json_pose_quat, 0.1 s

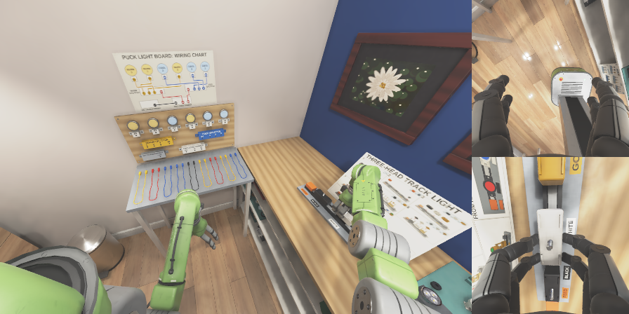R 663 -399 83, 3 -6 -100, -57 82 -7, 29, tips 18 -22 146, 18 23 146, -18 23 146, -18 -22 145. L 390 243 78, 0 0 -100, 0 -100 0, 126, tips 18 74 147, 18 -74 147, -18 -74 147, -18 74 147. Base. Camera 118 18 770, 77 17 -62, 22 -98 0
{"right": {"position": [0.663, -0.399, 0.083], "rotation": [0.002, -0.297, 0.954, -0.034], "gripper": 0.029, "thumb": [0.018, -0.022, 0.146], "index": [0.018, 0.023, 0.146], "middle": [-0.018, 0.023, 0.146], "ring": [-0.018, -0.022, 0.145]}, "left": {"position": [0.390, 0.243, 0.078], "rotation": [0.001, -1.000, 0.002, -0.001], "gripper": 0.126, "thumb": [0.018, 0.074, 0.147], "index": [0.018, -0.074, 0.147], "middle": [-0.018, -0.074, 0.147], "ring": [-0.018, 0.074, 0.147]}, "base": [0.000, 0.000, 0.000]}

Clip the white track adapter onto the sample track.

{"right": {"position": [0.663, -0.398, 0.074], "rotation": [-0.002, -0.297, 0.955, -0.029], "gripper": 0.014, "thumb": [0.018, 0.010, 0.131], "index": [0.019, -0.023, 0.116], "middle": [-0.018, -0.022, 0.118], "ring": [-0.018, 0.021, 0.120]}, "left": {"position": [0.391, 0.243, 0.078], "rotation": [0.001, -1.000, 0.002, 0.000]}}
